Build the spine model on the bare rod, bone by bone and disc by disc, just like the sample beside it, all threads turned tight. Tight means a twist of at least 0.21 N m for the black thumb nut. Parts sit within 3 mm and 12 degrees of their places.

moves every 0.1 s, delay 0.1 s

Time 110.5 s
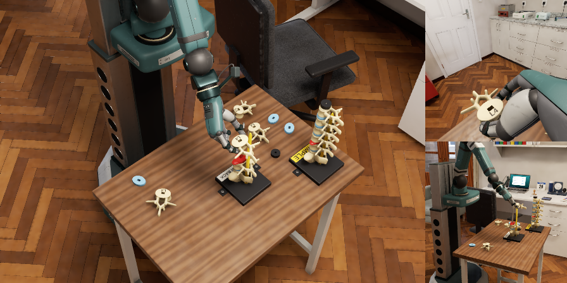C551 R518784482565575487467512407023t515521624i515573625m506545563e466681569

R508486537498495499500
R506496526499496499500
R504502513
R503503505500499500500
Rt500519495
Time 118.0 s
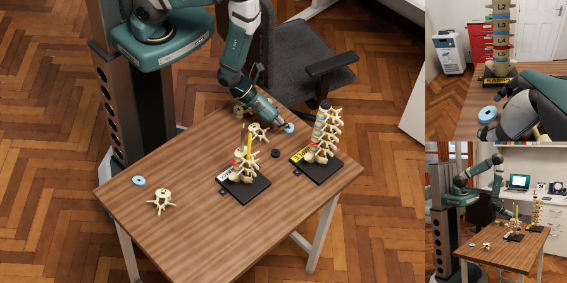C551 R559843551563574524536500407035t514513624i515581625m506544574e520718560

hold
R501500500t500501500
R505501498t501506500i501494500
R508503496t500503500i500497500
R511507494t501508500i501493500m500500499
R512511493t500499500i500501500m500500501
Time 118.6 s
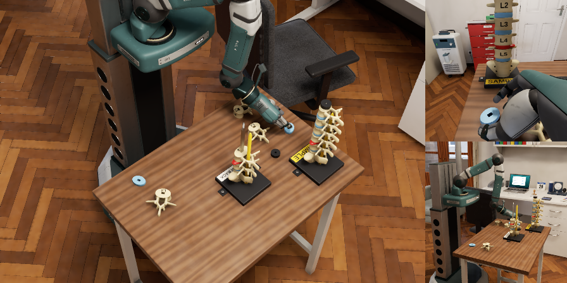C551 R561844550563574524536500407029t515516624i515577625m506544574e520719560

R508515495
R503516498t500497500m500500501
R501513499
R500508499
hold
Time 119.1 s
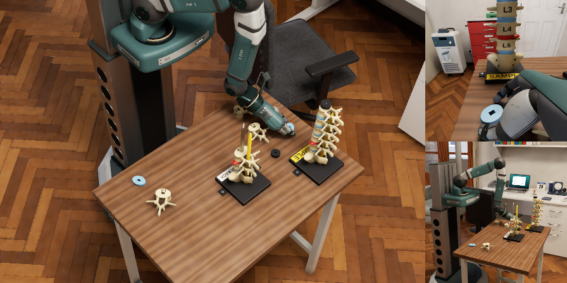C551 R564851548563574524536500407030t515516624i515578625m506544575e523726559

hold
Rt499505500i500495500
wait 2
Rt499504500i500495500
Ri499495500
Rt498504500i499495500
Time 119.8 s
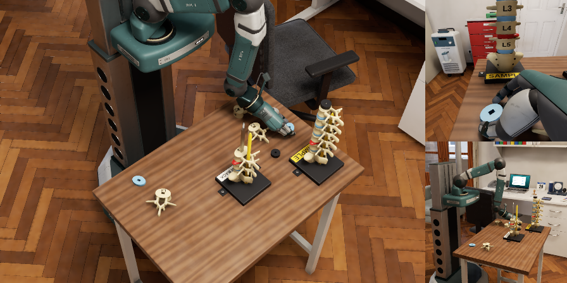C551 R564851548563574524536500407023t517520624i516573626m506544575e524727558

Rt498499500i499499500
Rt499503500i500495499m500500499
Rt500506499i501492498m500500497
R499497501
R499491500t499507499m500500497
R498477497500501500500t499506499i500495499m500500497
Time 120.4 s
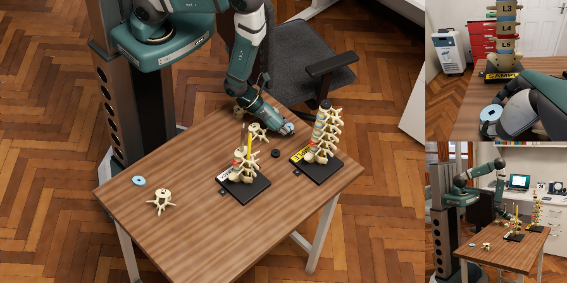C551 R564851548563574524536500407021t516521624i516570625m506544572e523726559

R495464494500502500500t500505499i500497499m500500497
R492453491500502501500m500500497
R490446488499503501500i500496500
R489443486499503501500t500504500
R488442486499504501500
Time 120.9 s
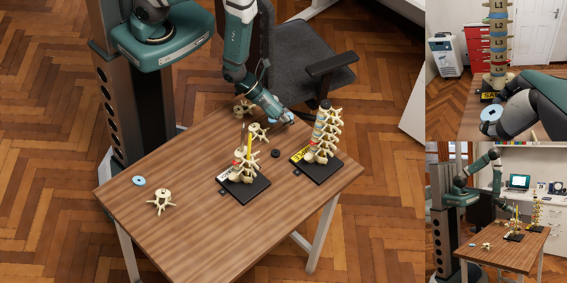C551 R561828543563575521532499405021t516522624i515571625m506544568e506700564

R489441486499504501500
R489441486499504500500
R489441486499504501500
R488443485499504501500
R485447483499504501500
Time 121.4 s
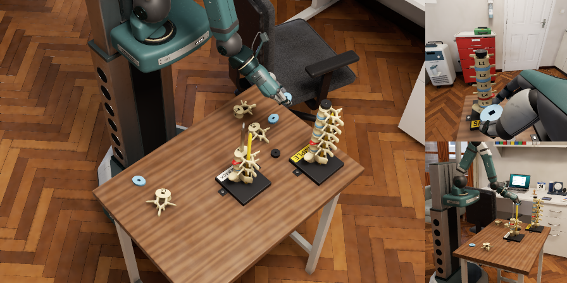C551 R555800536563576516526498403021t516521625i515571626m506544568e481683576

R481455479498505501500
R475469471497507501500
R468483464496509502500
R463494458496511502500t500505499
R459499455498514501500t501507499i501493499
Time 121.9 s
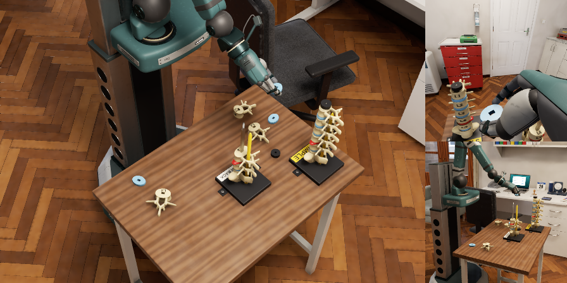C551 R544780523563578505515495401021t516521625i515571626m506544568e461677588

R458502455501517498500t501508499i501492499m500500499
R460503456504519496500t500508498m500501498
R467505463504517495500i501492498
R476507473503512496500m500501498
R485508484502507498500
